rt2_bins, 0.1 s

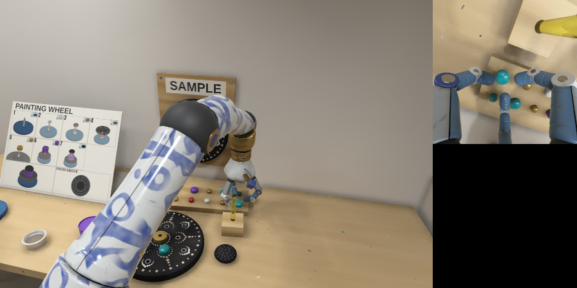R 634 -44 840, -1 0 -100, -16 99 0, 33, tips 0 -25 132, 21 12 132, -22 12 132. Base. Camera -44 -263 1377, 82 36 -44, 41 -91 1

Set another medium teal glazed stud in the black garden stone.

0 128 128 128 128 129 129 195 128 128 128 128 128 128 128 128 128 128 128 128
